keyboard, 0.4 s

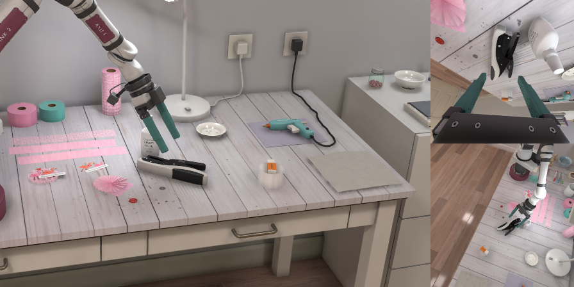R -69 803 1583, 49 86 -16, 30 1 96, 72. Camera 889, 2 45 89, 100 -5 0

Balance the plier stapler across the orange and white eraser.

> a8 f14 w1 e2
